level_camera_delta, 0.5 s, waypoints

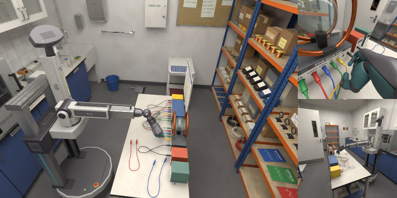R 123 1088 986, 43 89 14, 32 0 -95, 9, tips 17 28 104, 18 67 105, 7 36 87, -8 32 78, -18 32 70. Base. Camera 1152, 0 59 81, 100 -1 0

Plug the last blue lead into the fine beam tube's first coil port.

R453500363498431502499t500500500i500500500m500500500r500500500l500500501 B500499500
